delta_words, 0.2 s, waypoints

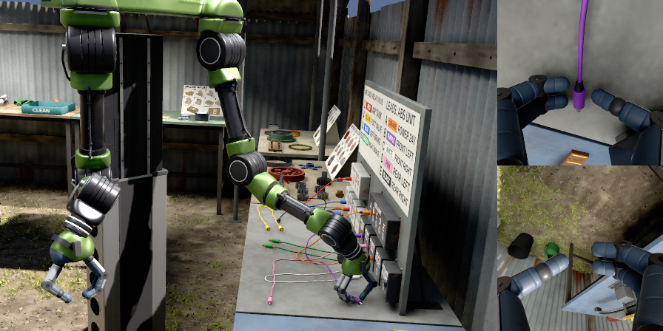R -342 575 1038, 15 96 -22, 83 0 56, 25, tips 0 -21 130, 12 20 131, -12 20 131. L 359 765 1447, 6 99 -15, 93 0 37, 24, tips 0 21 129, 12 -20 130, -12 -20 131. Base. Camera 766, 1 24 97, 100 -5 0

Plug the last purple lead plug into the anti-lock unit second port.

R right 0 close 1t500500500i500500499m500500500 L down 1 open 1t500500501i500499501m500500500 B500500500
